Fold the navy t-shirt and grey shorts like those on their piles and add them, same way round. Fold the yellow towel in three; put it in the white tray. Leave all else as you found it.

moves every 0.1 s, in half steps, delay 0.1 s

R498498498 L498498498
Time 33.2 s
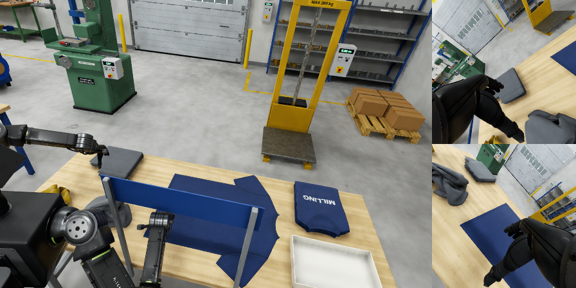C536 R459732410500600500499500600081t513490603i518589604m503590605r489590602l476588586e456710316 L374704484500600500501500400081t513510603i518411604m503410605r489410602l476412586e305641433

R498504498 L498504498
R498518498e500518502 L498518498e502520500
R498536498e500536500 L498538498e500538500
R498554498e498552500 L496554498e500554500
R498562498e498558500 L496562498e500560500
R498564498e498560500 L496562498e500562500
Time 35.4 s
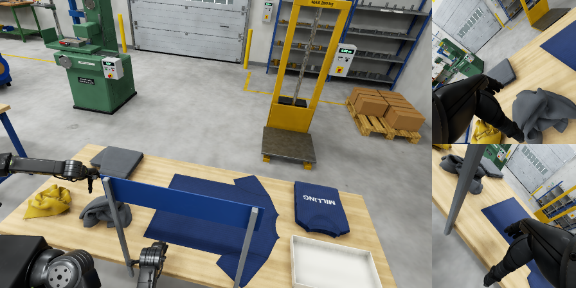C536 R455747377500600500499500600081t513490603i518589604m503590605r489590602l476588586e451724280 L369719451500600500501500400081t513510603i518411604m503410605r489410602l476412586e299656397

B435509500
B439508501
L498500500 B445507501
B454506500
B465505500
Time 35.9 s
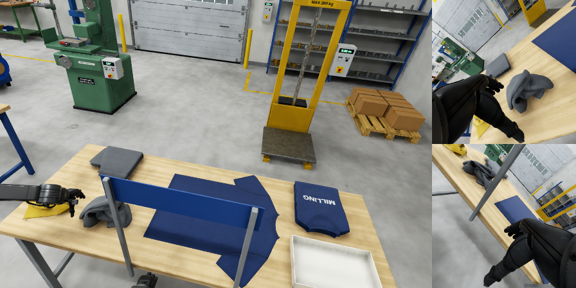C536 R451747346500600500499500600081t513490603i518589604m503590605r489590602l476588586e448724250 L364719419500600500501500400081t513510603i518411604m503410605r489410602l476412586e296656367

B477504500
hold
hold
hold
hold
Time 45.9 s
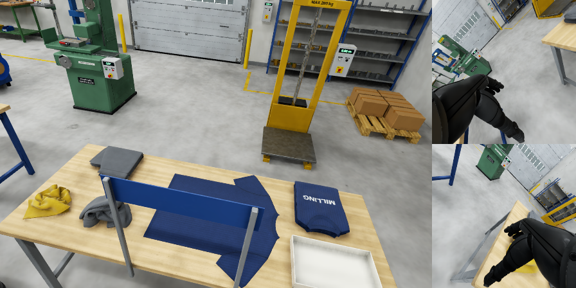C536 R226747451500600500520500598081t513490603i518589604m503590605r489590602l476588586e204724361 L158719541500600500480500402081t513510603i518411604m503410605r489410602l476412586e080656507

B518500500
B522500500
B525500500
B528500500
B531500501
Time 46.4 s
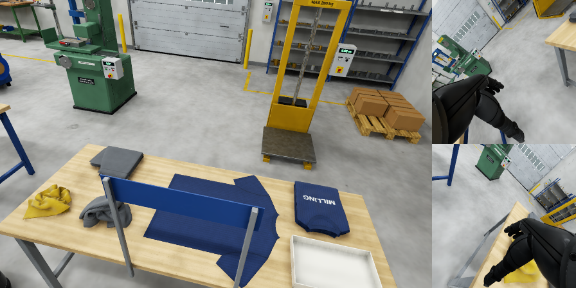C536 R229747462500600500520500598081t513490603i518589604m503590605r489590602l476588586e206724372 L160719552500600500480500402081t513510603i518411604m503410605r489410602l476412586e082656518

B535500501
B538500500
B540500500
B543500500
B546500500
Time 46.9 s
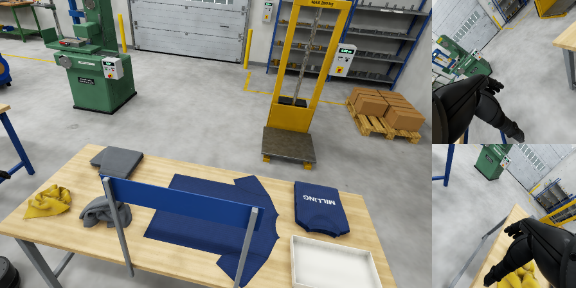C536 R232747480500600500520500598081t513490603i518589604m503590605r489590602l476588586e210724391 L163719571500600500480500402081t513510603i518411604m503410605r489410602l476412586e086656538

B549500500
B551500501
B554500501
B556500500
B558500500
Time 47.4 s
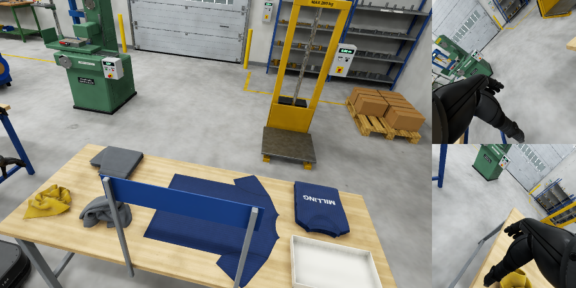C536 R238747506500600500520500598081t513490603i518589604m503590605r489590602l476588586e216724418 L169719596500600500480500402081t513510603i518411604m503410605r489410602l476412586e091656564

B560500500
B562500501
B563500500
B564500500
B566500500
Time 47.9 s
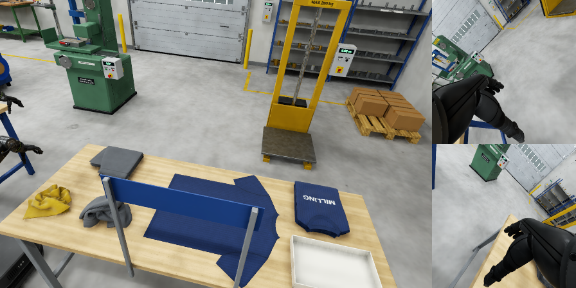C536 R244747537500600500520500598081t513490603i518589604m503590605r489590602l476588586e222724449 L175719627500600500480500402081t513510603i518411604m503410605r489410602l476412586e098656595

B567500501
B568500501
B569500501
B569500500
B569500500
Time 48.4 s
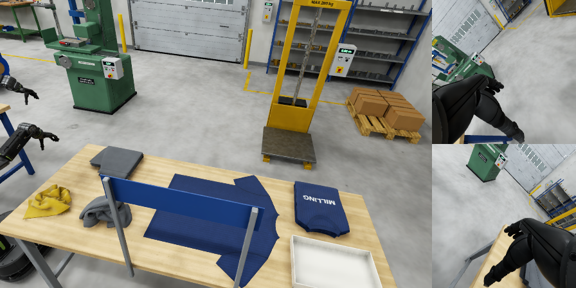C536 R251747572500600500520500598081t513490603i518589604m503590605r489590602l476588586e229724483 L181719661500600500480500402081t513510603i518411604m503410605r489410602l476412586e105656629

B570500500
B570500501
B570500501
B569500500
B569500500
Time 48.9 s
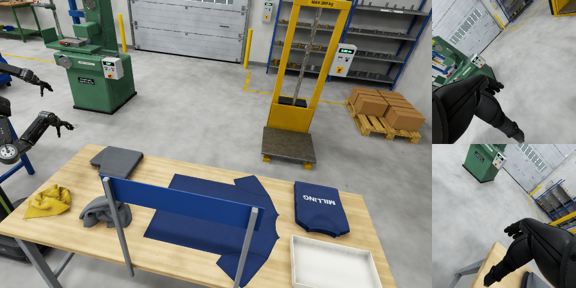C536 R258747607500600500520500598081t513490603i518589604m503590605r489590602l476588586e236724519 L188719697500600500481500402081t513510603i518411604m503410605r489410602l476412586e112656664

B568500500
B567500501
B566500500
B565500500
B563500500
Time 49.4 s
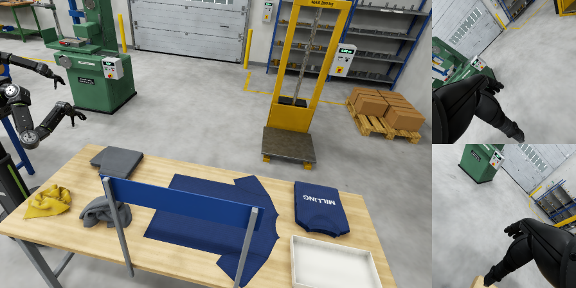C536 R265747641500600500520500598081t513490603i518589604m503590605r489590602l476588586e243724553 L195719731500600500481500402081t513510603i518411604m503410605r489410602l476412586e118656698

B561500501
B560500501
B558500501
B556500500
B554500500
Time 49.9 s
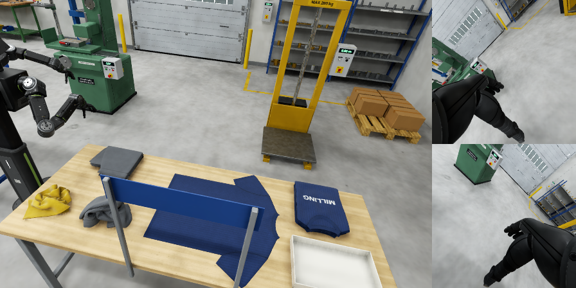C536 R271747672500600500519500598081t513490603i518589604m503590605r489590602l476588586e249724583 L201719761500600500481500402081t513510603i518411604m503410605r489410602l476412586e124656728

B552500500
B549500500
B546500500
B543500501
B540500501
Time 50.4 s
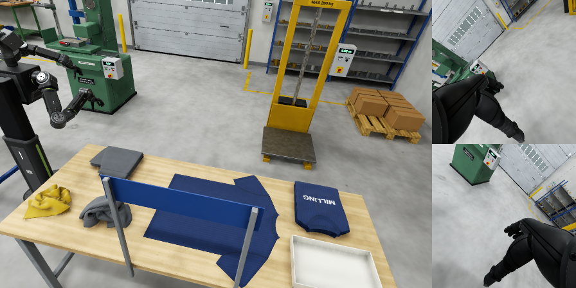C536 R276747697500600500519500598081t513490603i518589604m503590605r489590602l476588586e254724607 L206719786500600500481500402081t513510603i518411604m503410605r489410602l476412586e129656752

B538500500
B535500500
B531500500
B528500500
B525500500
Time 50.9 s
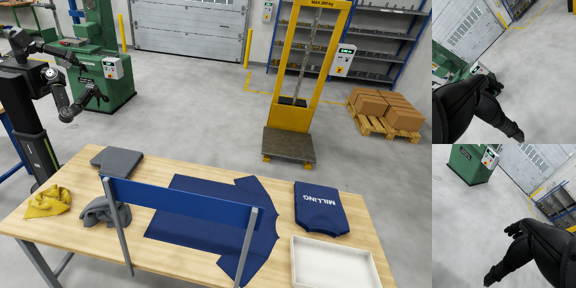C536 R279747715500600500519500598081t513490603i518589604m503590605r489590602l476588586e257724624 L209720804500600500481500402081t513510603i518411604m503410605r489410602l476412586e132656769

B522500500
B518500500
B514500500
B511500500
B508500500
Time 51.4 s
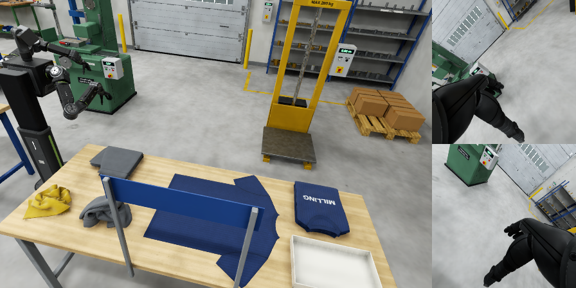C536 R281747724500600500519500598081t513490603i518589604m503590605r489590602l476588586e259724633 L211720814500600500481500402081t513510603i518411604m503410605r489410602l476412586e134656778

hold
B502500498
B504500493
B508500487
B513500479
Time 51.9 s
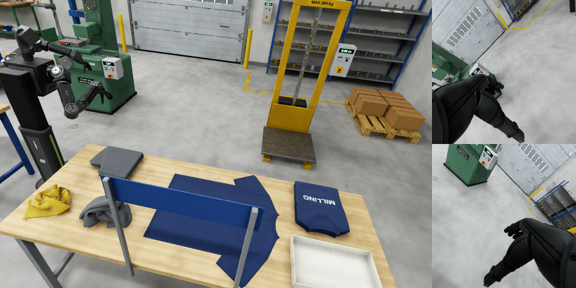C536 R282747725500600500520500598081t513490603i518589604m503590605r489590602l476588586e259724634 L213719815500600500480500402081t513510603i518411604m503410605r489410602l476412586e136656781

B518500472
B522500464
B526499458
B530498452
B534498446
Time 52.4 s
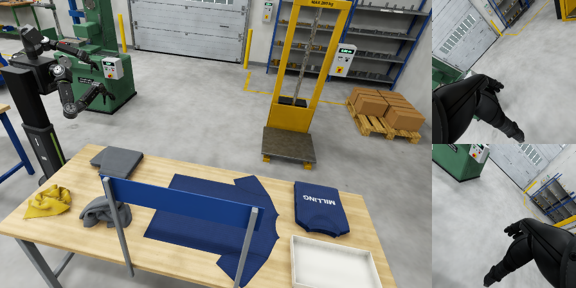C536 R289747722500600500532500595081t513490603i518589604m503590605r489590602l476588586e255724634 L232719820500600500468500405081t513510603i518411604m503410605r489410602l476412586e153656797

B538498440
B541498434
B544497429
B546497425
B548497422
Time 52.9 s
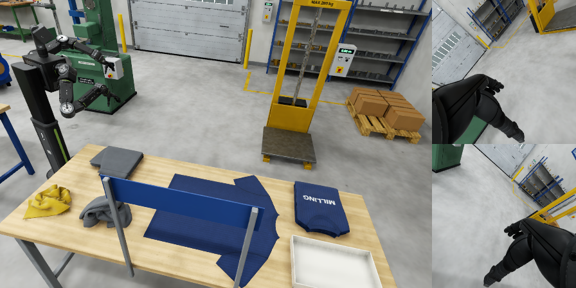C536 R302747714500600500553500585081t513490603i518589604m503590605r489590602l476588586e249724636 L269719822500600500447500415081t513510603i518411604m503410605r489410602l476412586e188656818

B550496419
B553496416
B554496413
B555496411
B555495411
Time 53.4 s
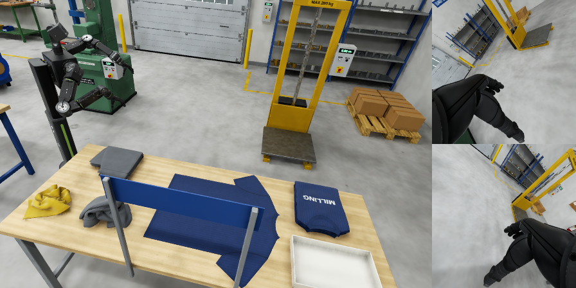C536 R316747699500600500576500566081t513490603i518589604m503590605r489590602l476588586e242724641 L316719813500600500425500434081t513510603i518411604m503410605r489410602l476412586e238656832

B556495411
B556495411
B555496411
B554496413
B553496415
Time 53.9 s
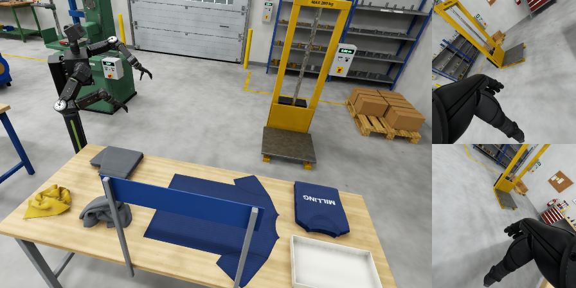C536 R325747679500600500592500538081t513490603i518589604m503590605r489590602l476588586e236724647 L361719787500600500408500461081t513510603i518411604m503410605r489410602l476412586e293656830

B551496418
B549496421
B547496424
B544497428
B541498433
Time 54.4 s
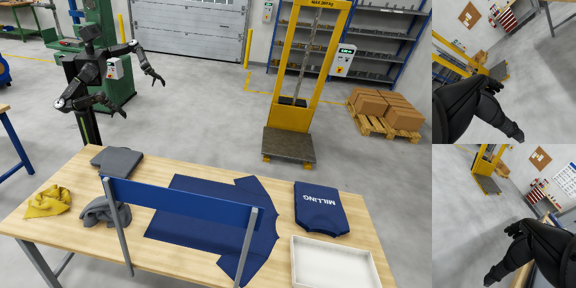C536 R328747660500600500599500511081t513490603i518589604m503590605r489590602l476588586e233724654 L393719753500600500401500489081t513510603i518411604m503410605r489410602l476412586e339656814

B538498439
B535498444
B531498450
B527499456
B523499463
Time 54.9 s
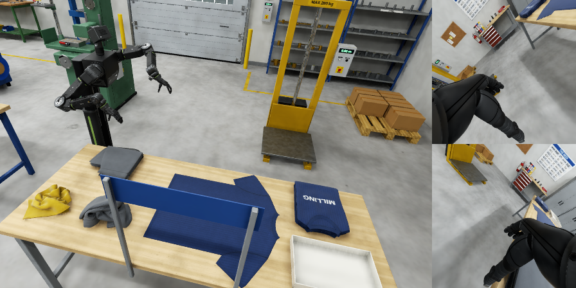C536 R326747646500600500600500490081t513490603i518589604m503590605r489590602l476588586e232724660 L409719724500600500400500510081t513510603i518411604m503410605r489410602l476412586e367656796

B519500470
B515500477
B510500484
B505500491
hold
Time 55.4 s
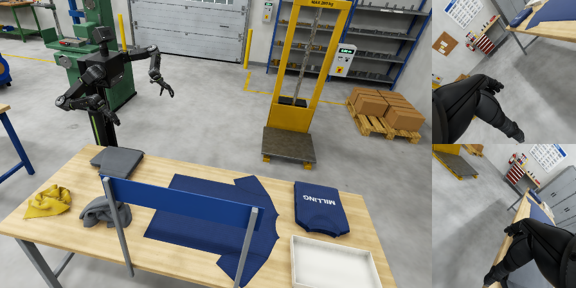C536 R325747640500600500598500481081t513490603i518589604m503590605r489590602l476588586e232724662 L414719711500600500402500518081t513510603i518411604m503410605r489410602l476412586e377656788

hold
hold
hold
hold
hold
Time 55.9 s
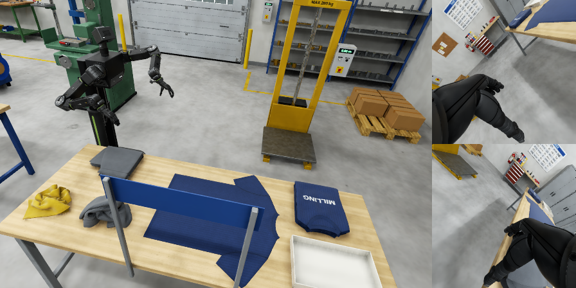C536 R324747640500600500598500481081t513490603i518589604m503590605r489590602l476588586e233724662 L413719710500600500402500519081t513510603i518411604m503410605r489410602l476412586e377656788

hold
hold
B501500499
B505501497
B512502493
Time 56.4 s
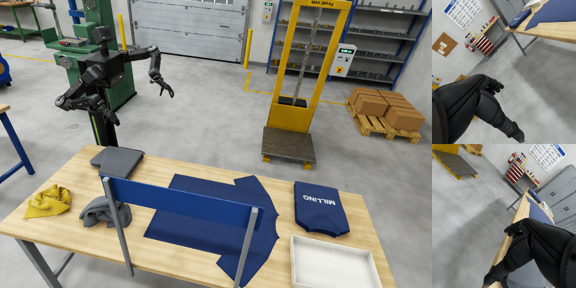C536 R324747640500600500598500481081t513490603i518589604m503590605r489590602l476588586e233724662 L413719710500600500402500519081t513510603i518411604m503410605r489410602l476412586e378656787

B519504489
B525505486
B530506482
B536506479
B541507475
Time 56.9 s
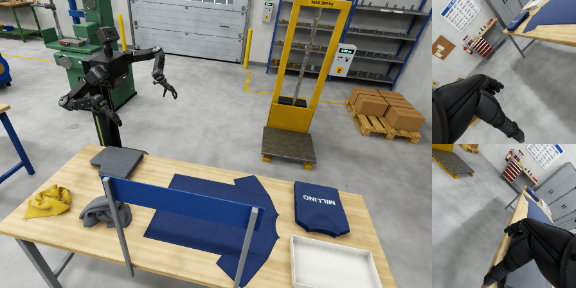C536 R331747638500600500597500476081t513490603i518589604m503590605r489590602l476588586e242724664 L424719704500600500403500524081t513510603i518411604m503410605r489410602l476412586e394656781

B546508473
B551509470
B555510468
B558510465
B561510464
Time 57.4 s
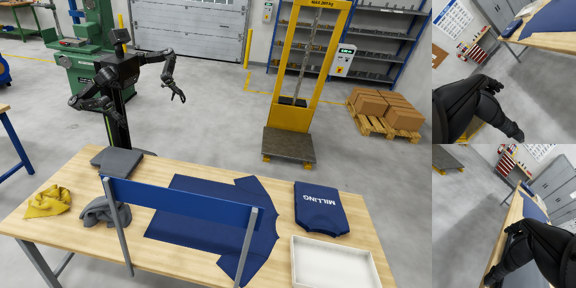C536 R345747632500600500594500466081t513490603i518589604m503590605r489590602l476588586e260724667 L444719687500600500406500534081t513510603i518411604m503410605r489410602l476412586e423656767

B564511463
B566511462
B567511460
B567511460
B567511460
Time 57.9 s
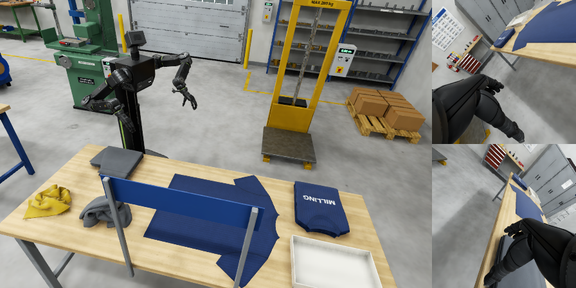C536 R362747621500600500589500454081t513490603i518589604m503590605r489590602l476588586e283724668 L468719663500600500411500546081t513510603i518411604m503410605r489410602l476412586e459656745

B566511461
B565511462
B563511463
B560510464
B557510466
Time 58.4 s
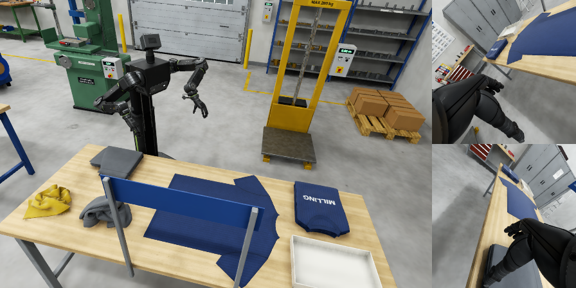C536 R378747609500600500581500442081t513490603i518589604m503590605r489590602l476588586e305724666 L488719635500600500418500558081t513510603i518411604m503410605r489410602l476412586e490656718

B553509469
B549509471
B544508474
B540507476
B534506480
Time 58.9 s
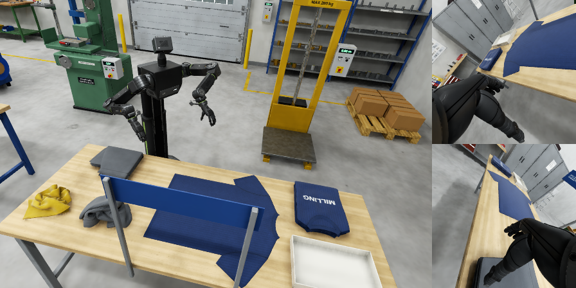C536 R388747598500600500575500434081t513490603i518589604m503590605r489590602l476588586e321724663 L501719613500600500425500566081t513510603i518411604m503410605r489410602l476412586e510656696

B528505483
B522504487
B516503491
B510502495
B504501497
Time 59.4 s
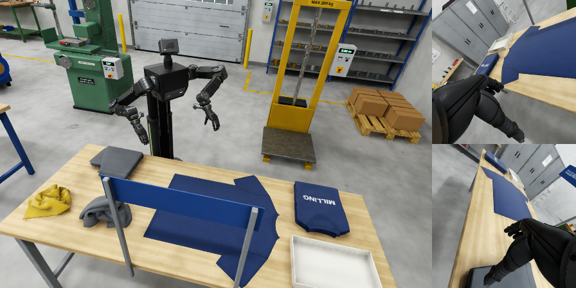C536 R393747592500600500571500430081t513490603i518589604m503590605r489590602l476588586e328724661 L506719601500600500428500570081t513510603i518411604m503410605r489410602l476412586e519656686

B504503496
B507507492
B512512487
B517516482
B522520477
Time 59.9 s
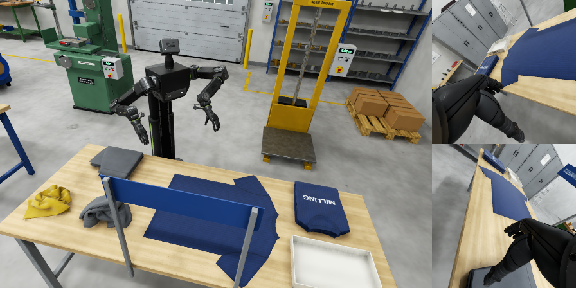C536 R394747593500600500569500428081t513490603i518589604m503590605r489590602l476588586e333724663 L507719599500600500431500572081t513510603i518411604m503410605r489410602l476412586e524656682

B527524472
B531527468
B536531463
B540534459
B544537455
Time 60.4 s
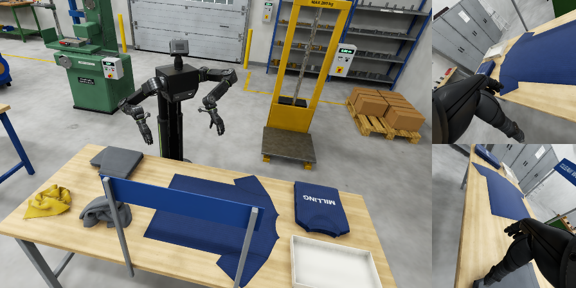C536 R402747594500600500561500421081t513490603i518589604m503590605r489590602l476588586e350724671 L515719587500600500439500579081t513510603i518411604m503410605r489410602l476412586e542656667

B547540452
B550543449
B552545447
B554546444
B557547442
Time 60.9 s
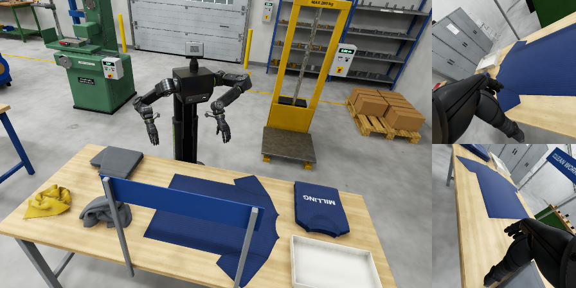C536 R415747594500600500546500411081t513490603i518589604m503590605r489590602l476588586e378724680 L525719567500600500454500589081t513510603i518411604m503410605r489410602l476412586e566656640

B559548441
B559549440
B559550439
B559550439
B559549440
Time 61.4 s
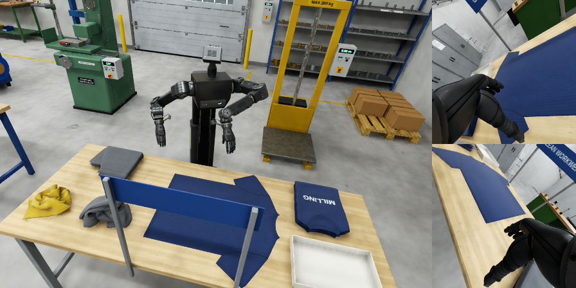C536 R429747591500600500526500403081t513490603i518589604m503590605r489590602l476588586e412724683 L531719541500600500474500597081t513510603i518411604m503410605r489410602l476412586e586656603

B558548441
B557548443
B555546444
B553544446
B550542449
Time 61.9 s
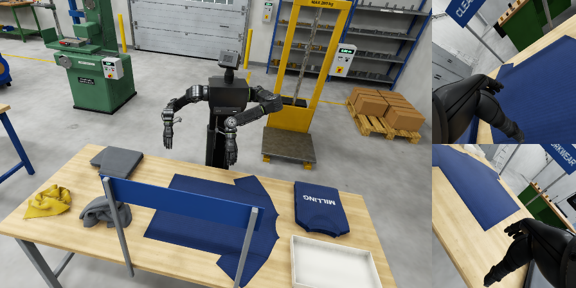C536 R442747585500600500505500400081t513490603i518589604m503590605r489590602l476588586e444724679 L532719515500600500495500600081t513510603i518411604m503410605r489410602l476412586e598656565

B547541452
B544538455
B540534459
B536531463
B531528467
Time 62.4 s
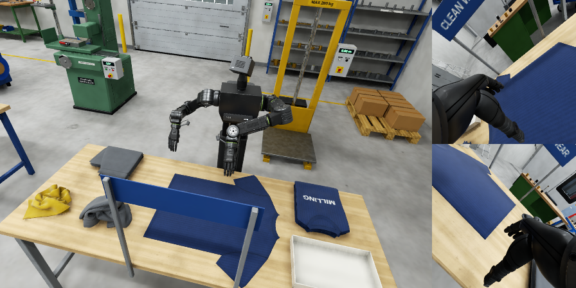C536 R452747578500600500489500401081t513490603i518589604m503590605r489590602l476588586e468724671 L529719495500600500511500599081t513510603i518411604m503410605r489410602l476412586e603656535

B527524472
B522520477
B518516482
B513511486
B508507491
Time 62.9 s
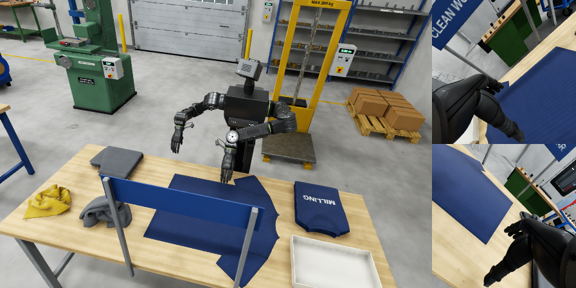C536 R456747574500600500480500402081t513490603i518589604m503590605r489590602l476588586e479724666 L525719485500600500520500598081t513510603i518411604m503410605r489410602l476412586e603656519

hold
hold
hold
hold
hold
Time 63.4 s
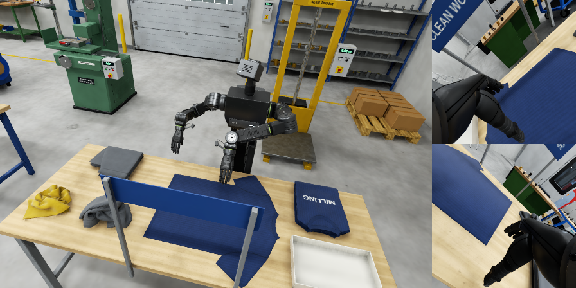C536 R456747575500600500479500402081t513490603i518589604m503590605r489590602l476588586e480724666 L524719484500600500521500598081t513510603i518411604m503410605r489410602l476412586e603656518

L506500499
L518498504
L534498507500500498500
L555498511500498496500
L577500513501498494500
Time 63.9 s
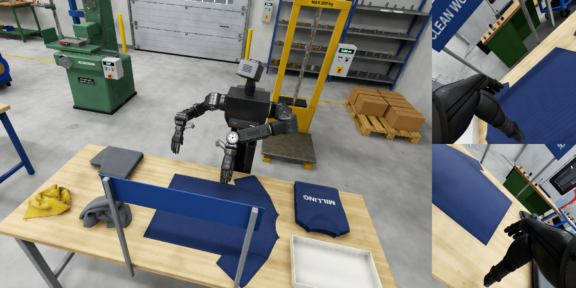C536 R456747574500600500479500402081t513490603i518589604m503590605r489590602l476588586e480724666 L527719484501600500521500598081t513510603i518411604m503410605r489410602l476412586e606655518

L595502514501498492500
L609502518501498490500
L615500518501498490500
L619500520501498490500
L619500520501498490500
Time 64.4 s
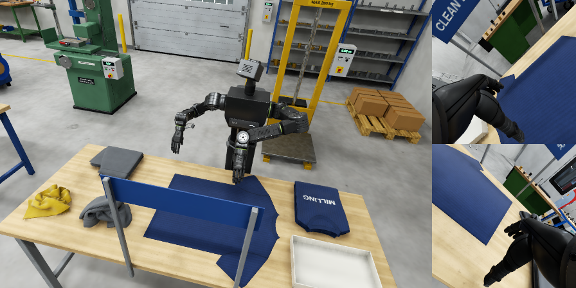C536 R456747574500600500479500402081t513490603i518589604m503590605r489590602l476588586e480724666 L546720486506600500519499598081t513510603i518411604m503410605r489410602l476412586e622652519

L619500520503496490500
L621502519503496490500
L621502519503496490500e593492534
L621502519501498488500
L619500518501498488500
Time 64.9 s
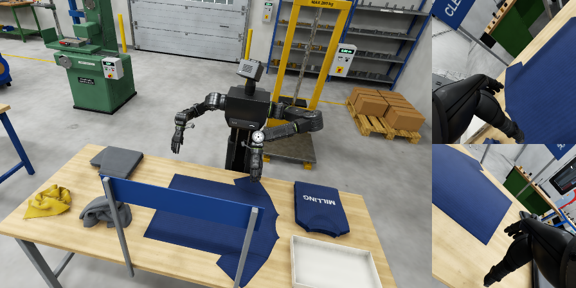C536 R456747574500600500479500402081t513490603i518589604m503590605r489590602l476588586e480724666 L569720490511599501517497598081t513510603i518411604m503410605r489410602l476412586e641651525

L619500520501498488500
L619502520501498490500
L619502518501496490500
L621502519503496490500
L619502518503496490500
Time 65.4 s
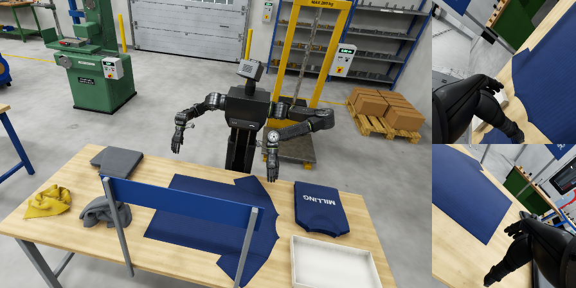C536 R456747574500600500479500402081t513490603i518589604m503590605r489590602l476588586e480724665 L592720493518598501516496599081t513510603i518411604m503410605r489410602l476412586e660654535

L619502520503498490500e586530576
L619502520501498488500
L617500518501498488500
L617500520501496488500
L617502518501496490500
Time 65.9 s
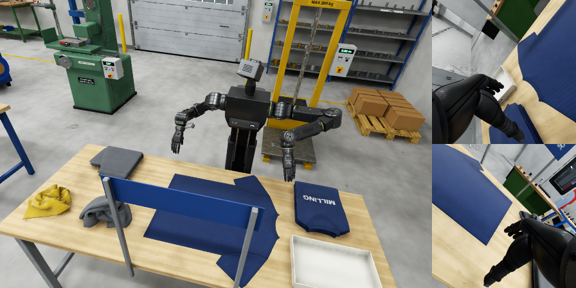C536 R457747574500600500479500402081t513490603i518589604m503590605r489590602l476588586e480724665 L615721496524597502514494599081t513510603i518411604m503410605r489410602l476412586e677662551

L617502520501496490500
L617502520501498490500
L617502520501498488500
Re500502500 L617502518501498488500e532572597
L617502518501496488500e524556592
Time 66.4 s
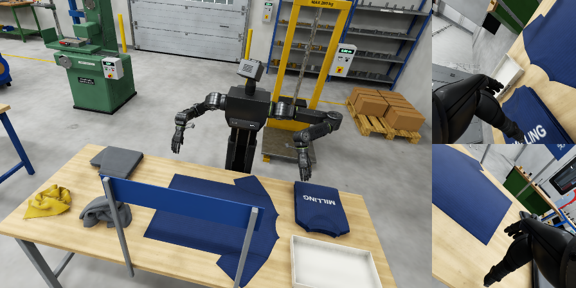C536 R457747574500600500479500402081t513490603i518589604m503590605r489590602l476588586e480724665 L638721499530595503512493599081t513510603i518411604m503410605r489410602l476412586e688678570

L619502518501496488500e516536588
L613500518501496490500e513520583
L603500517501496490500e510506573
L585500513501498492500e507494559
L565500510499498492500e502492540
